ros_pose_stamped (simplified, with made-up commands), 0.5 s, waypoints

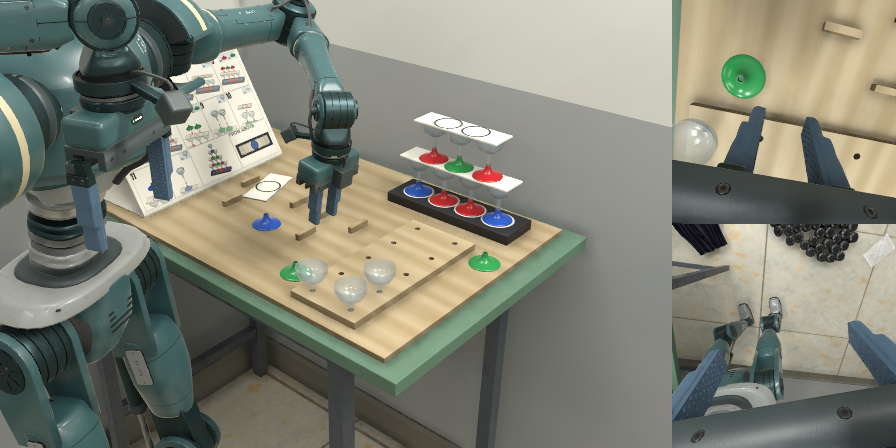R 319 -267 415, 0 0 -100, 0 -100 0, 110. L 286 316 123, -16 7 -99, 36 93 1, 34. Base. Camera 804 -887 807, -33 81 -48, 93 37 -1
right_pose: {position: {x: 0.3187, y: -0.2675, z: 0.4154}, orientation: {x: -1.000, y: 0.000, z: 0.000, w: 0.000}}
right_gripper: {position: 0.1100}
left_pose: {position: {x: 0.2859, y: 0.3159, z: 0.1235}, orientation: {x: -0.181, y: -0.980, z: -0.020, w: 0.084}}
left_gripper: {position: 0.0342}
base: {forward: 0.0000, left: 0.0000, turn_left: 0.000}

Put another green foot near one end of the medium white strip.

right_pose: {position: {x: 0.3188, y: -0.2675, z: 0.4153}, orientation: {x: -1.000, y: 0.000, z: 0.000, w: 0.001}}
left_pose: {position: {x: 0.2495, y: 0.2717, z: 0.0741}, orientation: {x: -0.181, y: -0.978, z: -0.020, w: 0.100}}
